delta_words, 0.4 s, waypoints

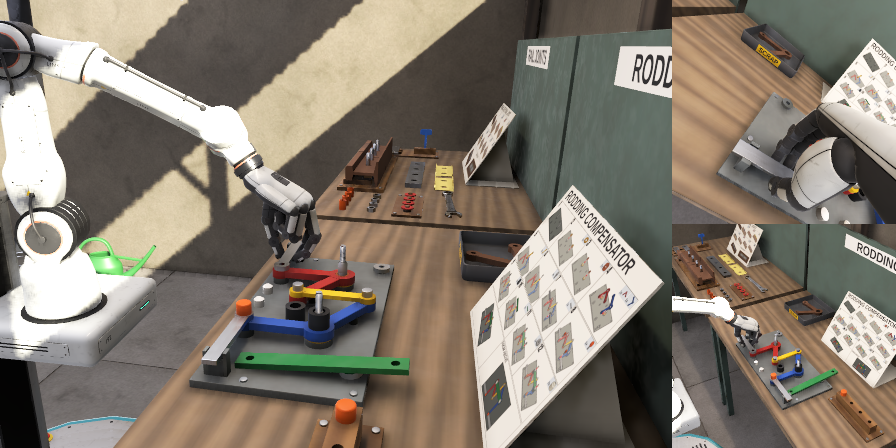R -93 432 1132, 0 100 0, 98 0 -20, 21, tips 21 44 177, 34 86 179, 9 87 178, -14 60 80, -31 59 72. Base. Camera 1341, 1 31 95, 100 -2 0

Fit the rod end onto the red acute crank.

R up 40 ccw 1 open 8t500495499i500507499m500507499r500500502l501499502 B500500500
